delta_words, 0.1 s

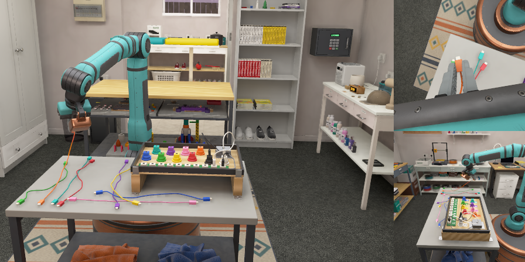R -469 419 1394, -25 88 41, 85 0 52, 12. Camera 568, 1 29 96, 100 -2 0

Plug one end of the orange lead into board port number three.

R right 10 up 71 near 48 tipnear 6 ccw 5 tipright 4 close 12
